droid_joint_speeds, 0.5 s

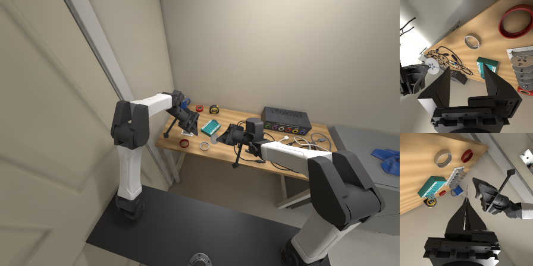R joints 28 20 115 -17 58 31, 443 27 945, 41 82 -40, -48 57 67, 0. L joints 3 34 80 52 49 -19, 481 175 915, 14 -67 -73, 50 69 -53, 75. Camera 28 19 1501, 61 15 -78, 24 -97 0

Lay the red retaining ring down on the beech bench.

[-0.10, 0.14, -0.65, 1.07, -0.15, 0.03, 1.00, 0.00, -0.09, 0.32, -0.23, 0.24, -0.67, 0.01]
